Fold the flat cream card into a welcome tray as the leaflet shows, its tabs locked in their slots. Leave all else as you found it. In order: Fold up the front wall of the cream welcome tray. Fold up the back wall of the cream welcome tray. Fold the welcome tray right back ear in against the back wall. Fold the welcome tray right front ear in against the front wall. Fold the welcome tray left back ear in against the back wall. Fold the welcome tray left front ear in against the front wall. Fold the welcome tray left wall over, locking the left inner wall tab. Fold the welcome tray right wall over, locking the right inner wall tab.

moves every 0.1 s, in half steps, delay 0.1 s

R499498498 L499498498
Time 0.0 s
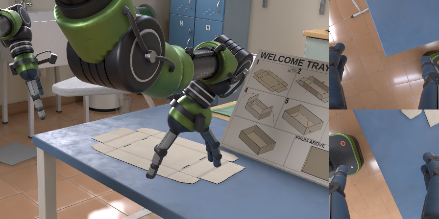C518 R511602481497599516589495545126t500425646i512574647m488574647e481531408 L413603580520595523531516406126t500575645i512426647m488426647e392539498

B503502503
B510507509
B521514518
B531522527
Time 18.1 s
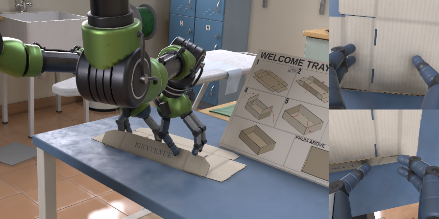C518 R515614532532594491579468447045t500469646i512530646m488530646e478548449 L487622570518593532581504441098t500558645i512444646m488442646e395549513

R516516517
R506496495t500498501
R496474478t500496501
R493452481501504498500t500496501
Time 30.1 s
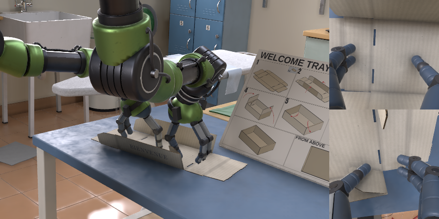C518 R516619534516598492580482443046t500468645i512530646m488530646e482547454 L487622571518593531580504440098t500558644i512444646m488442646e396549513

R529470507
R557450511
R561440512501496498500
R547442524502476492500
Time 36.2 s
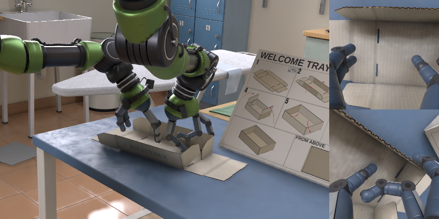C518 R520621558527596509596473507021t500479644i512556647m488478598e490538479 L485617570515593532580508440098t500558645i512444646m488443647e395549513

R507524498t500482504i500500499
Rt500481504i500497499
Rt500481504i500496499
Ri500496500
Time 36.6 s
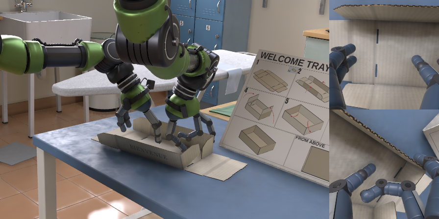C518 R520621558527596509596473507024t500476644i512556646m488478598e491538479 L486617570515593533580508440098t500558645i512444646m488443647e395549513

R503526497t500483504i500496500 L497486510493492502500t500492500i500508500m500507500
Rt500484504i500496501 L490456526484478506500t500488500i500513500m500511500
Rt500485504i500496501 L484436547475460507500t500488500i500513500m500511500
Rt500486504 L483442564473444507500t500488500i500512500m500511500
Rt500487504 L486462575474434505500t500488500i500512500m500512500
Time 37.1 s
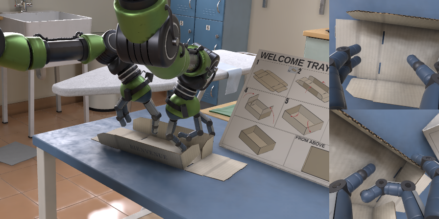C518 R520621558527596509596473507022t500476644i512553647m488478598e491538479 L484611574509596526586506449077t500548645i512455646m488453647e397548515

Rt500488504i500499500 L489480580478430504500t500488500i500512500m500512500
Rt500489504i500502500 L492492583480430504500t500495500i500505500m500510500
Ri500504499 L493504588484432506500t500495500i500505500m500505500
L495520586486444504500i500502500m500501500
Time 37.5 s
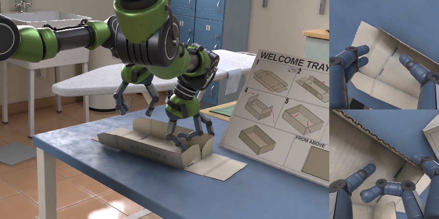C518 R520621558527596509596473507021t500477644i512553647m488478598e491538479 L481606587499599513599503487052t500535646i512467646m488466647e403547522

Rt500496502i500500499 L497544579493466502500t500491498i500507499m500505499
Rt500493504i500498501 L494562557498484501500t500498500i500502500m500503500
Rt500490504i500497501 L487572523i500500501m500501500
Ri500496502 L478564489502502501500i500498501
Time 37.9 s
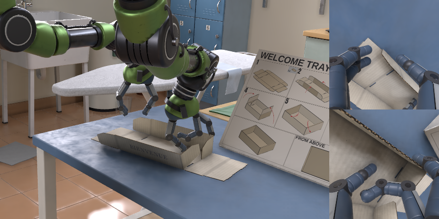C518 R520622558526596509596473508021t500479643i512555646m488478598e490538479 L480612600494600505599505513041t500529645i512472646m488470646e409543531

Rt500487504i500495501 L469542464502506499500i500499500
Rt500486504 L465520448502516499500t500501500
Rt500485504 L470506439506530500500
Rt500485504i500500499 L484502435508542500500
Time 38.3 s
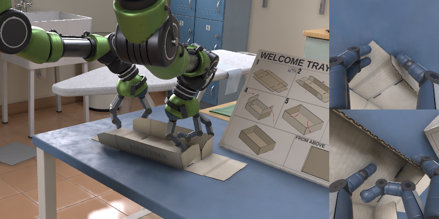C518 R520621558527596509596473508020t500478644i512552647m488478598e490538479 L475621596495600507599505509044t500531645i512470647m488470647e405545528

L505500435513550500500
Rt500496502i500504499 L526500441515554498500
Rt500493504i500503500 L543500452515554498500
Rt500491504 L558500467515552500500
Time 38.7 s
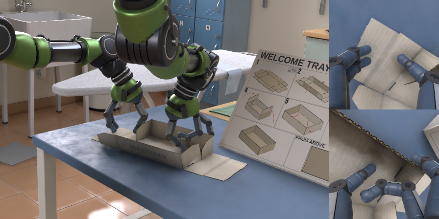C518 R520621558527596509596473507021t500478644i512552647m488478598e491538479 L474621585498599515598505482045t500532645i512470647m488470647e399547520

L567500485514550502500
Rt500488504i500499500 L571500500513548504500
Rt500486504 L569500514511544505500
Rt500485504i500498500 L559500518507536504500
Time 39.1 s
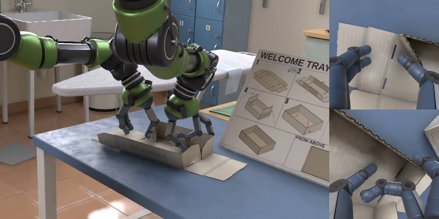C518 R520621558527596509596473507021t500479644i512555647m488478598e490538479 L485620581503597524588508453045t500532645i512470647m488470647e404546521

Rt500484504 L535500515
hold
L504500501
L502500501
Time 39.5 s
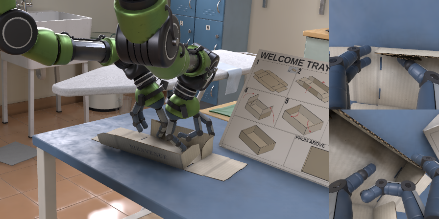C518 R520621558527596509596473508022t500477644i512553647m488478598e491538479 L492620584506596526579512440045t500531645i512470647m488470647e411544526

Ri500501501 L502500501500500500500
L490494497
Rt500486504i500502500 L465480490
L444462485
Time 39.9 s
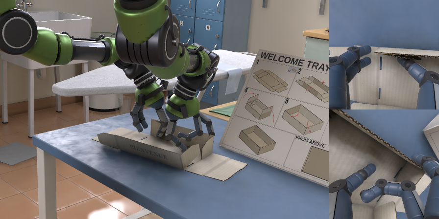C518 R520621558527596509596473508022t500477644i512555647m488478598e491538479 L492620583506596526579512440045t500532645i512470647m488470647e410544526

Rt500487504i500500499 L435446487499502502500
Rt500488504i500499499 L431438486500508506500
Ri500497499 L424436475499522516500
Ri500497499 L412448459501532523500
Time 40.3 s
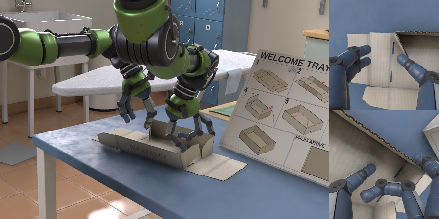C518 R520621558527596509596473507022t500477644i512555646m488478598e491538479 L481611581506596526578512438045t500532645i512470647m488470647e401547520

Rt500488504i500497500 L404468442502538521500
L402494431504536516500
Ri500500502 L403510427503534509500
L416528439504526507500
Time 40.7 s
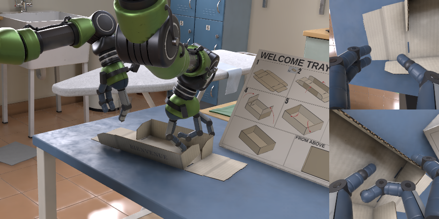C518 R520621558526596509596473507021t500478644i512553646m488478598e491538479 L465604572501596527562521424045t500532645i512470647m488470647e391549511

Ri500499502 L438552463503516505500
L465568490
L492574512
L512560531
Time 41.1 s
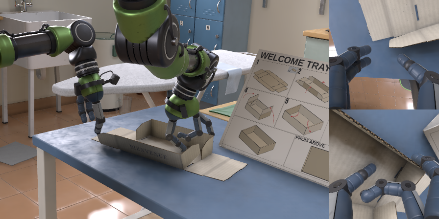C518 R520621558527596509596472507022t500478644i512554648m488478598e491538479 L452612564501596529552524418045t500532645i512470647m488470647e382549502

L527538543500498500500
L537516551498494499500
L543502552498488499500
L551496546496482501500
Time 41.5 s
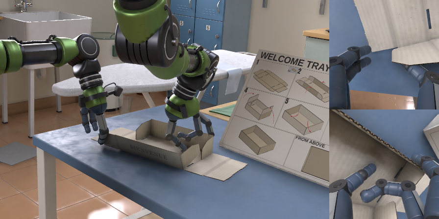C518 R520621558527596509596473507021t500478644i512554648m488478598e491538479 L455620570501596529553524418045t500532645i512470647m488470647e387549507

L559496534491476502500
L564498517489474503500
L566498501488472505500
L561500483488472505500
